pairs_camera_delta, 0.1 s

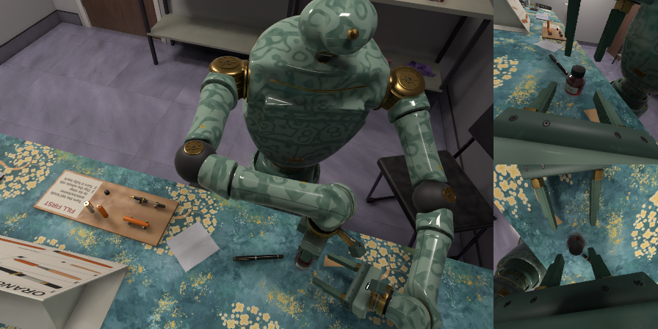R 156 205 724, -3 62 79, -50 67 -54, 46. L 199 266 747, -77 -27 58, 60 -62 51, 70. Base. Camera 1563, 3 -61 -79

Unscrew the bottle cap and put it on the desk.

R: position x=+0 y=+7 z=+7 rotation rx=-0.3 ry=+0.0 rz=-0.1 | L: position x=-4 y=+4 z=+9 rotation rx=+0.0 ry=+0.0 rz=-0.2 | base forward=+0 left=+0 turn_left=+0.0
